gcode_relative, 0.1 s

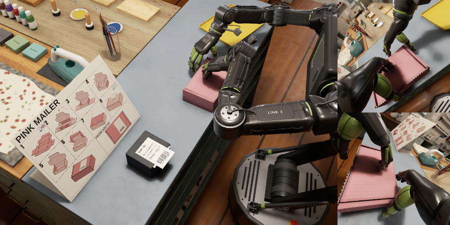R 492 -123 910, -9 16 -98, 66 75 6, 96, tips 15 -13 123, 21 99 125, 4 106 125, -13 107 122, -28 102 104. L 418 -32 945, -10 -2 -99, -93 36 9, 82, tips 15 0 124, 21 -94 126, 4 -99 125, -12 -94 122, -27 -94 107. Base. Camera 341 941 1955, 18 -59 -79, -96 -28 -1

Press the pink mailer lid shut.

T1 M100 (index) -0.7 -1.4 -0.3
T2 G91 G1 X0.5 Y0.4 Z-1.6 A0.3 B0.5 C0.0 S82.4
